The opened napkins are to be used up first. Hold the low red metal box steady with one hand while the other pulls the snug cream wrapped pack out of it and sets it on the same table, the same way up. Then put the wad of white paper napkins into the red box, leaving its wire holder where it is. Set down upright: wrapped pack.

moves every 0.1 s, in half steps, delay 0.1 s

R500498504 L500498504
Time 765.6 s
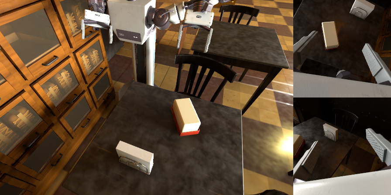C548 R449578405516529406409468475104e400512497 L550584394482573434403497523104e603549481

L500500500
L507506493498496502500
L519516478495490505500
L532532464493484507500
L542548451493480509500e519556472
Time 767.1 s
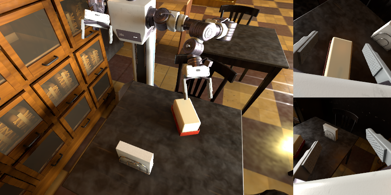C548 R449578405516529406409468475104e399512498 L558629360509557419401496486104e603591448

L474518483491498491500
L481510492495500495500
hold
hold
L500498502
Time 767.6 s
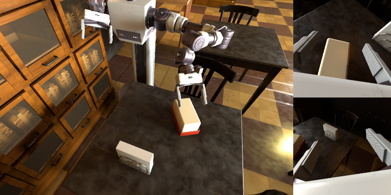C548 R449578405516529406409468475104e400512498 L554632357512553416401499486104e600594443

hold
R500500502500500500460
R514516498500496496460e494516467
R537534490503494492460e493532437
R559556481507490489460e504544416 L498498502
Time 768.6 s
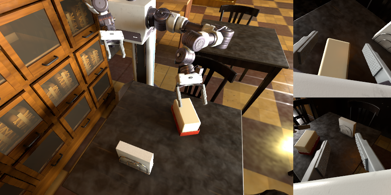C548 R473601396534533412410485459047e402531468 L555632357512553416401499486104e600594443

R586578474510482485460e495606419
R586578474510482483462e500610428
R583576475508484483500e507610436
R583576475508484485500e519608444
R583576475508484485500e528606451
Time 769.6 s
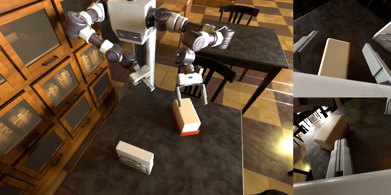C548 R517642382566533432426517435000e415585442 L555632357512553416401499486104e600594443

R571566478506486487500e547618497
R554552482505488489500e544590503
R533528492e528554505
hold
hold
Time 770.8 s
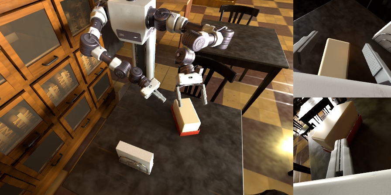C548 R530653378574530439433525430000e423604442 L555632357512553416401499486104e600594443

hold
R515508496 L498516502506500499500
R531518490e538534506 L498538500512500499500
R546530485e555552510 L498560498518500502500
R548534481 L498570498522500505500
R540534489e557548515 L496568498518500504500
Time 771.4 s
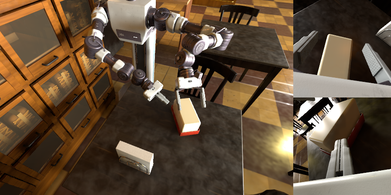C548 R537658375574530440433525430000e432612444 L555641356511561422401500486104e598597441

R525528495e538544517 L498560500514500502500
R510524499 L498550500
R504518502 L496540500504500500500
R500514504 L498530500
R500510504 L500518500
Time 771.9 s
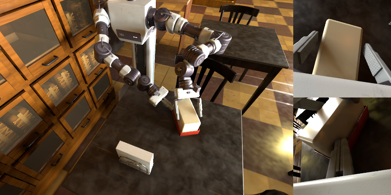C548 R542665373574530439433525430000e438619447 L554656355511569428401500486104e597600440

hold
hold
hold
L498498502500500500478
hold
hold
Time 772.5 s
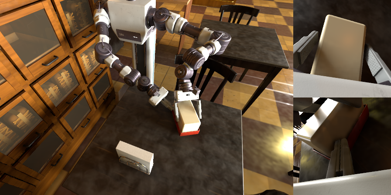C548 R542665373574529439433525430000e438620447 L554658355511569428401500486102e598600441

hold
hold
hold
hold
L500498502498500500493
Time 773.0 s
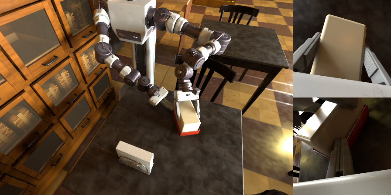C548 R542665373574529439433525430000e438620447 L554658355510569428401500486088e598600441

L500498502498500500504
hold
hold
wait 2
L498490502
L498482502
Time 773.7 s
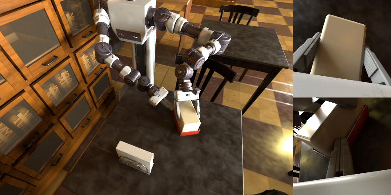C548 R542665373574529439433525430000e438620447 L554657355510568428401500486087e598600441

L500470502500500500500
L500464502
L500462502
L498462502
L498462502
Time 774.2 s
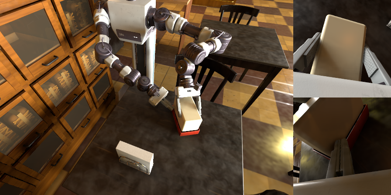C548 R542665373574529439433525430000e438620447 L554649355510568428401500486087e597598440

L498464502
L500476502
hold
L500496502
hold
hold
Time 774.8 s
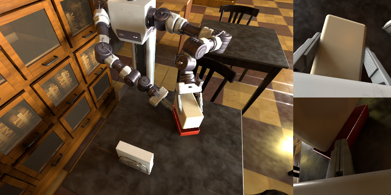C548 R542665373574529439433525430000e438620447 L554645355510568428401500486087e596598439

hold
hold
hold
L498496504
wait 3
L509498475500496500500
L518498446500494500500
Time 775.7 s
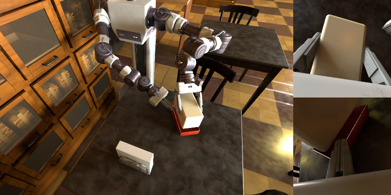C548 R542665373574529439433525430000e438620447 L555644353511568428401500485087e596598438

L528498419500490500500
L533496405498488500500
L538496396498486500500
L539496394498486500500
L539496394498486500500e444502447
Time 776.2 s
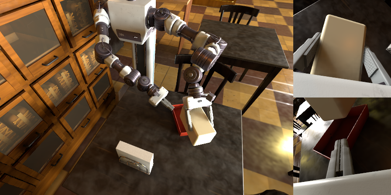C548 R542665373574529439433525430000e438620447 L564645329518569430403500475087e586602428

L539496394498486500500e436498444
L536496395498488500500
L534502401498488500500
L527522423498490498500
L520546450498492498500
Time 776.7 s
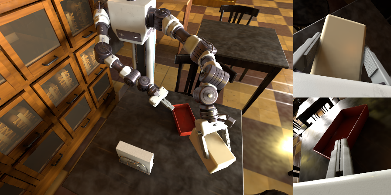C548 R542665373574529439433525430000e438620447 L573647303525569432406500465087e567600414

L511554477
L505548495
L500532502498500500500
L500520504
L498506504
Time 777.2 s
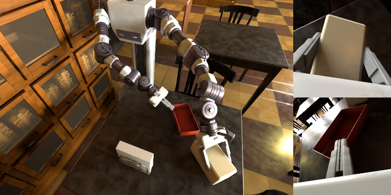C548 R542665373574529439433525430000e438620447 L574658299527568432407500463087e562605412

hold
L498498504
hold
L498498504500500500517
hold
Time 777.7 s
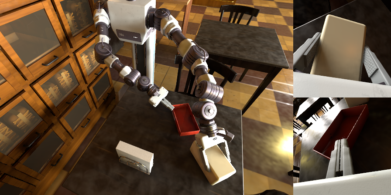C548 R542665373574529439433525430000e438620447 L574659299527569432407500463088e561605411

hold
hold
hold
hold
L500496504
R494496503 L500480504
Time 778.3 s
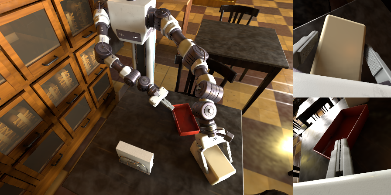C548 R542665373574529439433525430000e438620447 L574659299527568432407500463104e561605411

R483486504 L500460504
R464472502497498506500 L497434508
R442466497495496511540 L492412513
R419474489490494521540 L480400518498498500500
R409488483487492529540 L465402520498494500500
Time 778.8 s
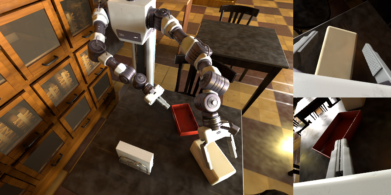C548 R531660372572533440432517428005e427612444 L573642301528568432407500462104e565598412

R416498482487494527540 L440424513496486500500
R431500486489494523540 L415446504494480499500
R460500493492496513540 L399470502494480499500
R484498498497498506540 L394480508494482501500
R500498504500500500540 L395488516496482502500
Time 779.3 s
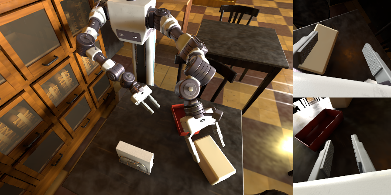C548 R516660368569540440434500425049e418604443 L552629302537565433414498449104e553594407

R502496502500500500540 L397492522496484500500
R500498504500500500540 L395496524496486500500
R500498502500500500537 L394498526496486500500
L394500526496486500500
L394500528496486500500
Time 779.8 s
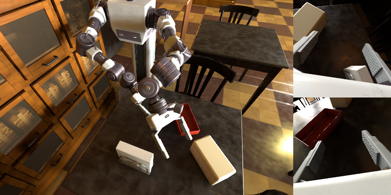C548 R517660368569540440434500425094e418604443 L525628307546562437421495438104e533596403

R500498504 L396500530496488500500
L398500530496488500500
L396500530496488500500
L398500530496488500500
L410502528498490500500
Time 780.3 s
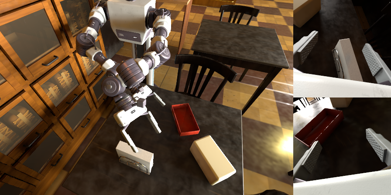C548 R517660369569540440434500425104e418604443 L498629313553560440429493430104e509594404

L431500524498492500500
L462498516
L485498510
R500498502
hold
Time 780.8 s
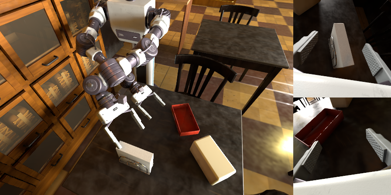C548 R517660369569540440434500425104e418604443 L489629316555559441431493428104e499593406

hold
hold
L501498506
R498496504 L503498508
hold
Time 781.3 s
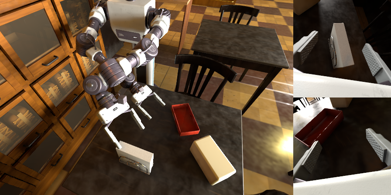C548 R517660369569540440434500425104e418604443 L489629316555559441431493428104e500593406

R500498504
hold
hold
L500512500500498502500
L501530494504498504500
L503546488505496507500
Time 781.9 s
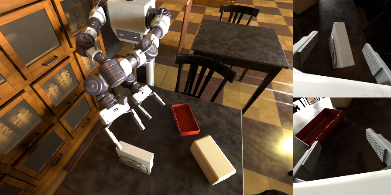C548 R517660369569540440434500425104e418604443 L489633315555561443432493427104e499593406

L504552486505496507500
L506550487504498504500
L507544491502498504500e477520507
L507536495500500502500e489528507
L506532497e491530505
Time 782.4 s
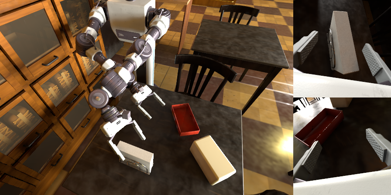C548 R517660369569540440434500425104e418604443 L490645311554565446434492425104e493596408

L506522501e493524505
L506512503e493520505
R498496502 L503502506e496510504
Le494502503
hold
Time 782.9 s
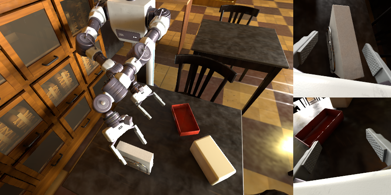C548 R517660369569540440434500425104e418604443 L491649310554565446434492425104e492600409

L501498508500500500460
L501496508500500500460
L501496510500500500460
L503496510500500500460
L503498510500500500460
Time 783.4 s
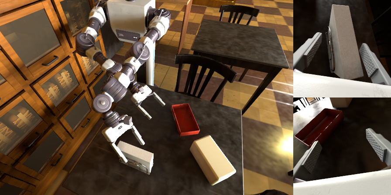C548 R517660369569540440434500425104e418604443 L491649310554565446434492425078e491599410

L503496508500500500460
L505496509498500500460
hold
L503498510
hold
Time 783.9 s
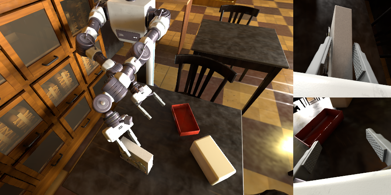C548 R517660369569540440434500425104e418604443 L491649310554565446434492425038e492599409

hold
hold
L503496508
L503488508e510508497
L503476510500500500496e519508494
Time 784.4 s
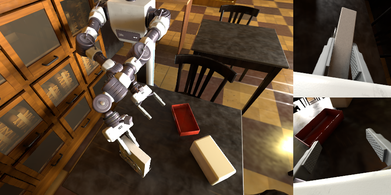C548 R517660369569540440434500425104e418604443 L491649310554565446434492425033e493600409

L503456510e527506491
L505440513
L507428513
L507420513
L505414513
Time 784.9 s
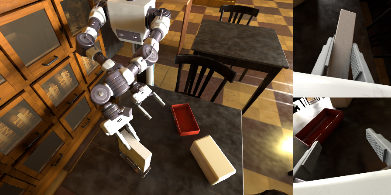C548 R517660369569540440434500425104e418604443 L492634311554565446434492425036e501599406

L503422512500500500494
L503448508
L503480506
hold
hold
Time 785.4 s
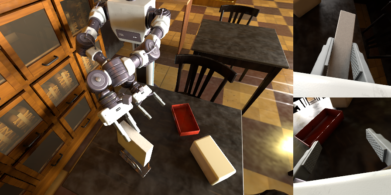C548 R517660369569540440434500425104e418604443 L492623311554565446434492425036e502594405

hold
hold
hold
hold
hold
L499498506500500500496e483476506
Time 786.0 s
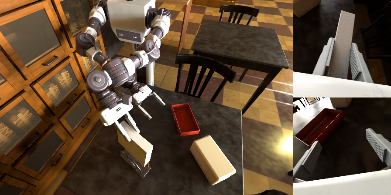C548 R517660369569540440434500425104e418604443 L493623311554565446434492425033e502594405

Le475460507
Le471456509
Le469460510
L499496508e464462512
Le460462517
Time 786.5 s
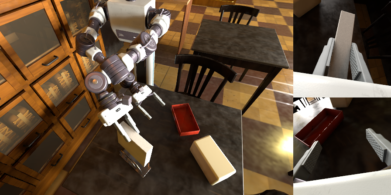C548 R517660369569540440434500425104e418604443 L492624311554565446434492425033e496584407

L501496508500502500500e462468518
L503494506500510498500e489482507
L509492505500518498500
L516494504500528498500
L521496507502534498500
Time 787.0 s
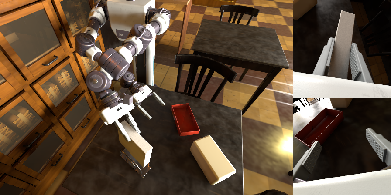C548 R517660369569540440434500425104e418604443 L494623311548564440426493434033e497579407

L525498511504536496500
L529498513504538496500
L532498518502538496500
L540496523502538496500
L552494534500538496500e634508506
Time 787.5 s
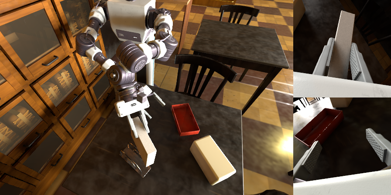C548 R517660369569540440434500425104e418604443 L502623313528565429408497461033e527585402

L567496548500534496500e645490519
L577504563502528498500e645482531
L578510572502520498500e630488539
L578516575502514498500e616496544
L574516575e601498548
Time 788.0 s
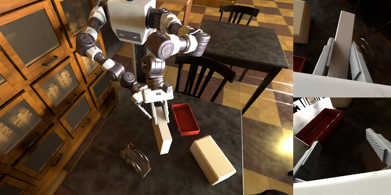C548 R517660369569540440434500425104e418604443 L521625328514565425402500482033e562582410

L571516579500506500500e595498551
L571516581e590500557
L571516581500504500500e584502560
L571518581e581506566
L569518583e576512569
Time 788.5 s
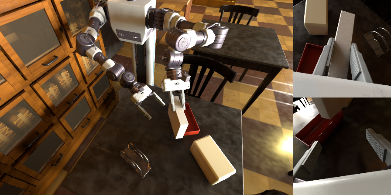C548 R517660369569540440434500425104e418604443 L540631348512565425401500485033e585582426

L567516582e570514571
L556514571e560514569
L542510555
L522504533
hold
